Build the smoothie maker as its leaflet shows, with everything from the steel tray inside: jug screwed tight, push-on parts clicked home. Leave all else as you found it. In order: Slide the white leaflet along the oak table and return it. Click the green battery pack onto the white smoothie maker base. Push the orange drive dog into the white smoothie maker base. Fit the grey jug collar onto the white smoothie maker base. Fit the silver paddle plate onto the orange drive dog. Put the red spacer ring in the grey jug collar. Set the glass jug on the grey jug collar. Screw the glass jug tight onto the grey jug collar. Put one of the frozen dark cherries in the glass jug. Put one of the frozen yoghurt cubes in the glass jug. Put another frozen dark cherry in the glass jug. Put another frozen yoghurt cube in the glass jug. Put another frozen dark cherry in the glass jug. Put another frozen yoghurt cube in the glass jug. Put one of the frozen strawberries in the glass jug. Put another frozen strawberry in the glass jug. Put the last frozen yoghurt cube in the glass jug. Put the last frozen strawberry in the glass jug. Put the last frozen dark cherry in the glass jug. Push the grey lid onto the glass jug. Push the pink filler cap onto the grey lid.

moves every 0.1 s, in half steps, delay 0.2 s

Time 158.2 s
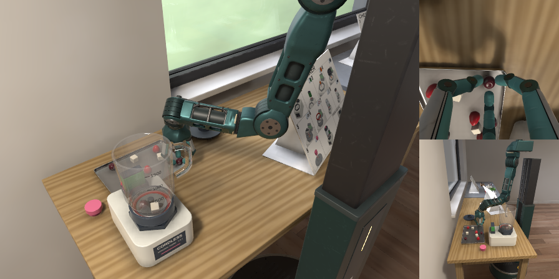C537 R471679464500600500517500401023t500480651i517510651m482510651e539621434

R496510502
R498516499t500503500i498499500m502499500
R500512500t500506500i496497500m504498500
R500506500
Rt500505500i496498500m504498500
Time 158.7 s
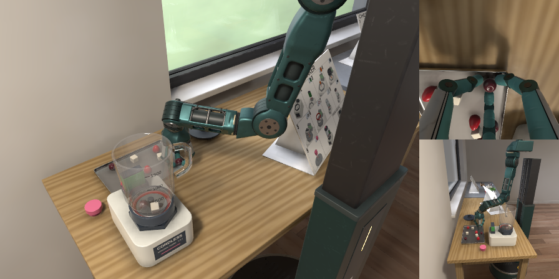C537 R471682464500600500517501401024t500480653i518510652m482510652e539621434

Rt500503498i497498498m503498498
Rt500506497i492495496m508496496
Rt500510495i488493493m512493493
hold
hold
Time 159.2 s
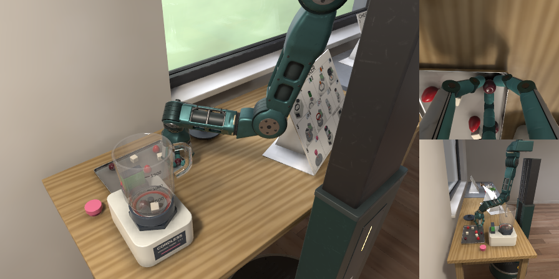C537 R471682464499600501517501401019t500483652i515509652m484509652e539621434

hold
hold
hold
R501492498
R501478498
R499452494500496500500
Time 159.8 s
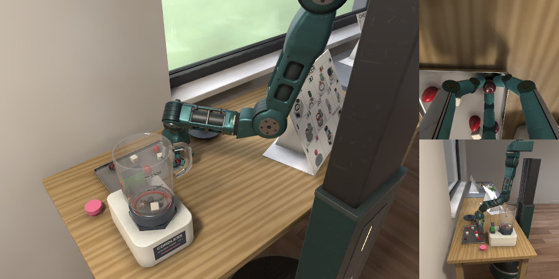C537 R471682464499600501517501401018t500483652i515509652m485509652e539621434

R494430488500490500500
R486410472498478499500
R477396454500466497500
R471394440501456498500
R467396434500450500500
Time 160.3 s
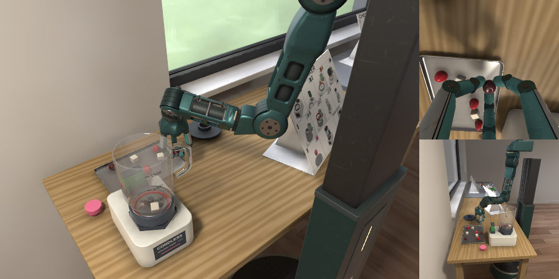C537 R469668461499600500525500403018t500483652i515509652m485509652e538621434

R467396431498448499500
R468398430498448499500
R468398430499448502500
R470398428499448504500
R471398427499446507500
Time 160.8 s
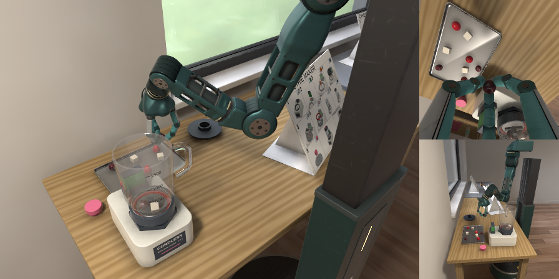C537 R462643446500600501560501420018t500483652i515509652m485509652e529618430

R472400425498446509500
R476404420497446513500
R481410414494444518500
R493428404488446519500
R508448395481448515500
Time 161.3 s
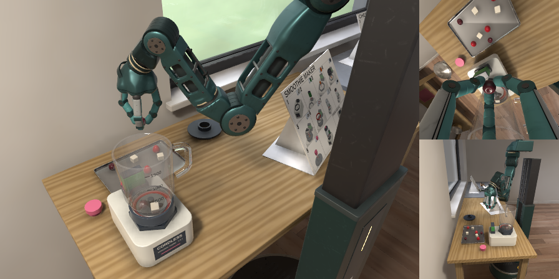C537 R454614424492600499592507462018t500483652i515509652m485509652e514610424

R523474389470452512500
R530496392464458510500
R527520420464470507500
R518536453471484505500t500507497i492495496m509495496
R509544482483494502500t500502499i497498499m503498499
